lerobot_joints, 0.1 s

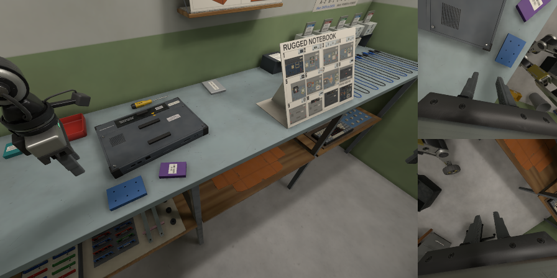R joints 71 94 -73 102 -89 87 103, 339 -500 976, 0 0 -100, 100 -8 0, 27. L joints 116 71 -121 120 -86 81 -5, 367 306 978, 0 0 -100, -79 -61 0, 40. Torso joints 438. Base. Camera 120 -2 1311, 69 -2 -72, -3 -100 0
{"right_j1.pos": 70.6, "right_j2.pos": 93.9, "right_j3.pos": -73.0, "right_j4.pos": 101.9, "right_j5.pos": -89.4, "right_j6.pos": 87.4, "right_j7.pos": 102.9, "right_grip.pos": 25, "left_j1.pos": 115.8, "left_j2.pos": 70.8, "left_j3.pos": -120.7, "left_j4.pos": 120.0, "left_j5.pos": -86.0, "left_j6.pos": 80.7, "left_j7.pos": -5.5, "left_grip.pos": 36, "t1.pos": 438.0, "forward.pos": 0.0, "left.pos": 0.0, "turn_left.pos": 0.0}

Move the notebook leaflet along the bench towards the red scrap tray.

{"right_j1.pos": 70.6, "right_j2.pos": 93.8, "right_j3.pos": -73.0, "right_j4.pos": 101.8, "right_j5.pos": -89.5, "right_j6.pos": 87.5, "right_j7.pos": 102.9, "right_grip.pos": 25, "left_j1.pos": 115.8, "left_j2.pos": 70.8, "left_j3.pos": -120.7, "left_j4.pos": 120.0, "left_j5.pos": -86.0, "left_j6.pos": 80.7, "left_j7.pos": -5.4, "left_grip.pos": 36, "t1.pos": 438.0, "forward.pos": 2.3, "left.pos": -0.5, "turn_left.pos": -7.3}
